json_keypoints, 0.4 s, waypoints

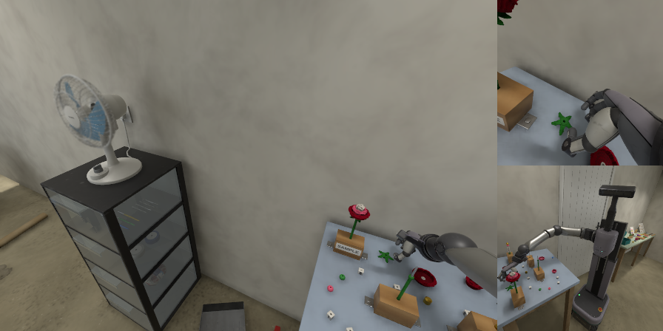R 668 -332 828, 15 35 -92, 92 -40 0, 24, tips 13 14 91, 13 66 92, 5 37 62, -9 34 56. Base. Camera 140 15 1388, 85 16 -50, 19 -98 0
{"arm": {"points": [649.9, -374.4, 938.2, 647.8, -323.0, 827.6, 688.5, -340.8, 827.4], "thumb": [13.4, 14.4, 91.1], "index": [13.1, 66.0, 92.2], "middle": [5.1, 36.9, 62.0], "ring": [-8.6, 33.5, 55.6]}, "base": [0.0, 0.0, 0.000]}

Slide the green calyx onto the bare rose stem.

{"arm": {"points": [656.5, -377.0, 924.3, 656.9, -327.0, 813.5, 692.7, -342.4, 813.5], "thumb": [13.6, 16.5, 90.9], "index": [13.9, 60.9, 91.6], "middle": [5.1, 36.9, 62.1], "ring": [-7.6, 33.5, 55.6]}, "base": [0.0, 0.2, 0.000]}
